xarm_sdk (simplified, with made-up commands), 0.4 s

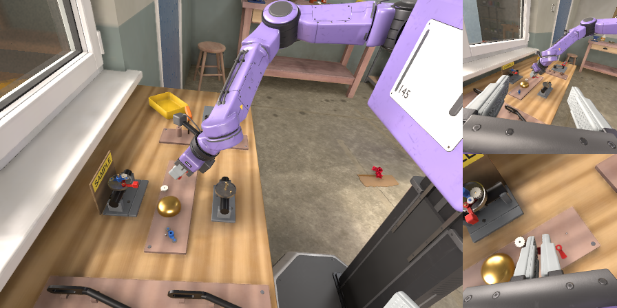R 582 -94 792, 53 -20 -83, -35 -94 1, 11. L 341 334 1029, 44 -89 -10, -90 -44 -5, 94. Camera 480 407 1272, -6 -78 -63, -99 -1 11
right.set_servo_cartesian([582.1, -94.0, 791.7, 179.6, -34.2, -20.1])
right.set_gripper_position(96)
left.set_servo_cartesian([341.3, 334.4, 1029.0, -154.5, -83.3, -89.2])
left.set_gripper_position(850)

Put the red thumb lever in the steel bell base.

right.set_servo_cartesian([565.5, -86.0, 824.6, 179.9, -34.0, -0.7])
right.set_gripper_position(0)
left.set_servo_cartesian([341.2, 334.1, 1029.2, -154.4, -83.3, -89.2])
